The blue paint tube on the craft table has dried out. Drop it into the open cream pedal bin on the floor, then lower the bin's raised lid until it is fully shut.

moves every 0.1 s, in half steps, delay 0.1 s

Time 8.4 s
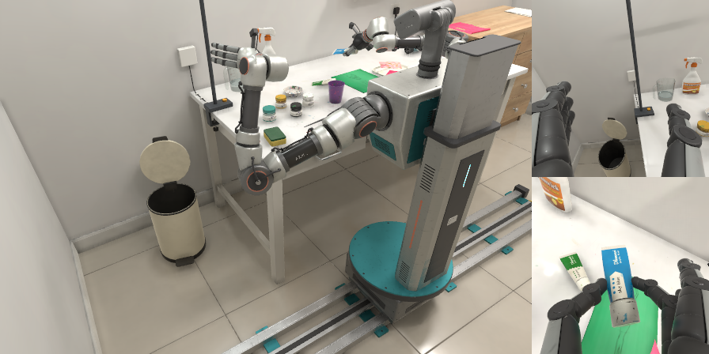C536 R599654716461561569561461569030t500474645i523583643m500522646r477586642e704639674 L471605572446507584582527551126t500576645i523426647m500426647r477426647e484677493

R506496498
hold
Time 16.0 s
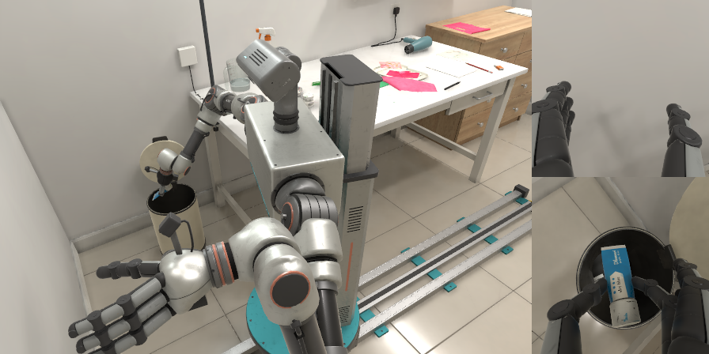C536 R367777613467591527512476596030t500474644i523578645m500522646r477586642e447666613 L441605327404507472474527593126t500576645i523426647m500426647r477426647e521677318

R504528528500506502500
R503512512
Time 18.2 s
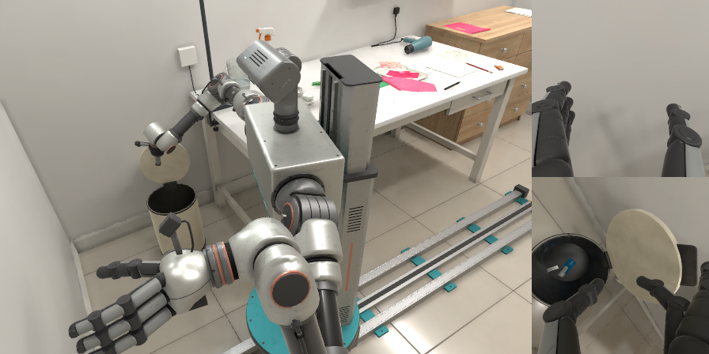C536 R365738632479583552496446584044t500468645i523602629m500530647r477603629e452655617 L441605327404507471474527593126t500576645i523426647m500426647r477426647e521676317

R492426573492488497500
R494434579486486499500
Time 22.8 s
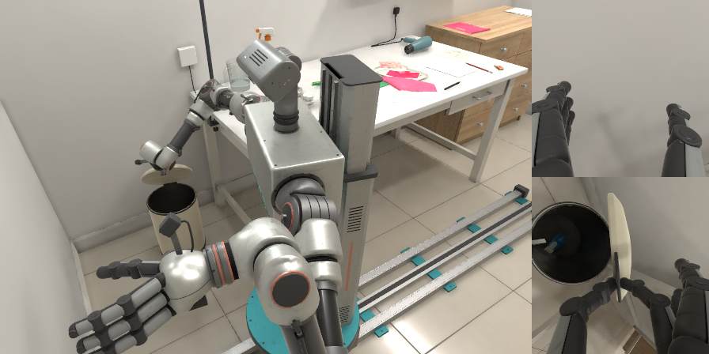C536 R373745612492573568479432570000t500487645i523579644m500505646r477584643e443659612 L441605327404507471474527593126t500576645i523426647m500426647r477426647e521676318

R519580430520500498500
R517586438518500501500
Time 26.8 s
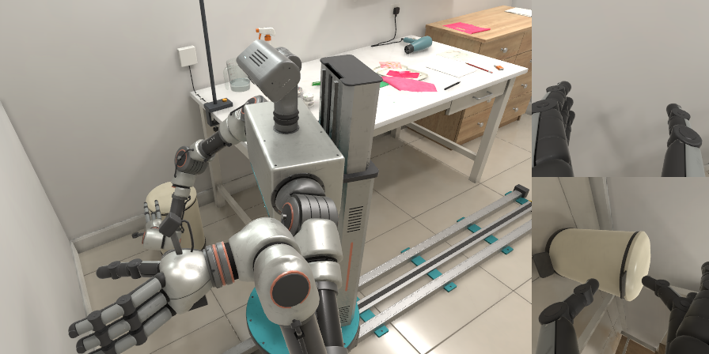C536 R368788565479544587480411540059t500460645i523602629m500538646r477597634e421701558 L441605327404507471474527593126t500576645i523426647m500426647r477426647e521676318

hold
hold
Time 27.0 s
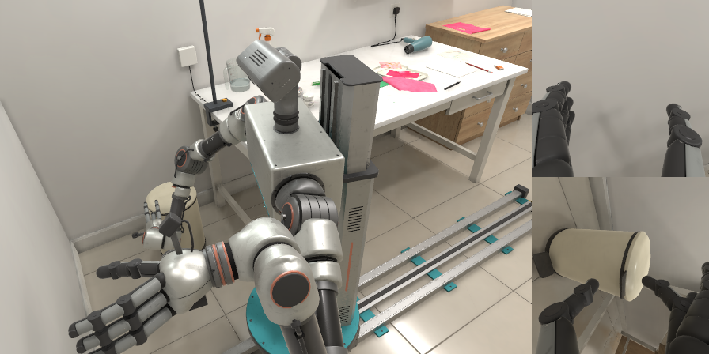C536 R368788566479544587480411540059t500460645i523602629m500538646r477597634e421701558 L441605327404507471474527593126t500576645i523426647m500426647r477426647e521676318

hold
hold
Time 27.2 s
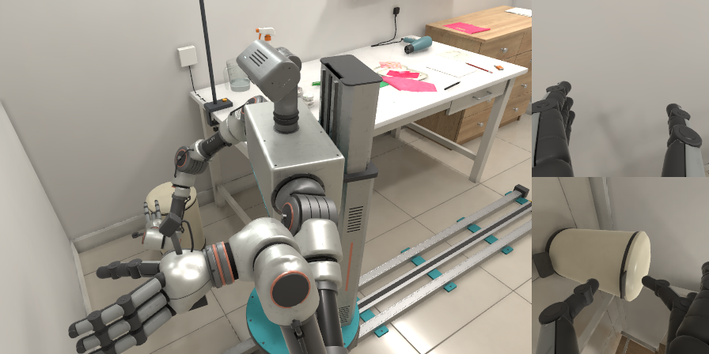C536 R368788566479544587480411540059t500460645i523602629m500538646r477597634e421701558 L441605327404507471474527593126t500576645i523426647m500426647r477426647e521676318

done
